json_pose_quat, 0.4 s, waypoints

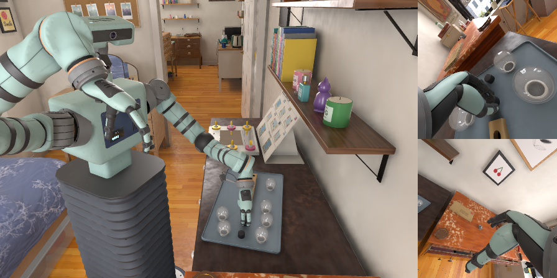R 453 -332 493, 0 0 -100, 100 0 0, 81, tips 13 -10 103, 18 89 104, 3 90 105. L 536 61 21, 0 0 -100, -56 83 0, 17, tips 13 -22 105, 18 -51 106, 3 -52 105. Base. Camera 810 -661 713, -44 79 -43, 88 48 -2
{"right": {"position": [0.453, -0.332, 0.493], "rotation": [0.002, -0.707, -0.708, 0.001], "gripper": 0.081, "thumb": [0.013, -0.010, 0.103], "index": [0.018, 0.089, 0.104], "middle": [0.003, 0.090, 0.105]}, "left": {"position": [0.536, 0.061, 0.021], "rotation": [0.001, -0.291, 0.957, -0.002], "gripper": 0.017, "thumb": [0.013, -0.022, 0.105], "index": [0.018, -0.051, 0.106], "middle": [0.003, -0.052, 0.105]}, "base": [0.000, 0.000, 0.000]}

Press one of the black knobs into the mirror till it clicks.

{"left": {"position": [0.536, 0.062, 0.024], "gripper": 0.002, "thumb": [0.014, -0.035, 0.102], "index": [0.017, -0.042, 0.103], "middle": [0.003, -0.048, 0.104]}}
